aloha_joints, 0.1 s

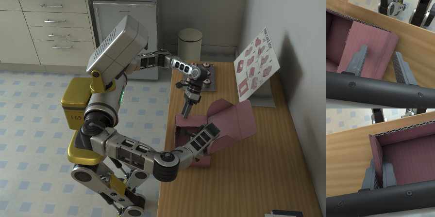R joints 90 26 -103 85 -65 94 -125, 385 -111 49, -49 -2 -87, -4 100 0, 9. L joints 62 48 -60 104 106 -90 60, 380 133 91, -29 -48 -83, -20 88 -44, 48. Torso joints 367. Base. Camera 377 -956 1140, -7 73 -68, 100 9 -1
[1.078, 0.845, -1.047, 1.817, 1.848, -1.575, 1.046, 0.44, 1.562, 0.459, -1.791, 1.485, -1.135, 1.645, -2.187, 0.08, 0.367, 0.000, 0.000, 0.000]

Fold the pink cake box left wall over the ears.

[1.151, 0.730, -1.120, 1.761, 1.799, -1.686, 1.121, 0.47, 1.558, 0.458, -1.792, 1.483, -1.134, 1.643, -2.191, 0.05, 0.366, 0.000, 0.000, 0.000]
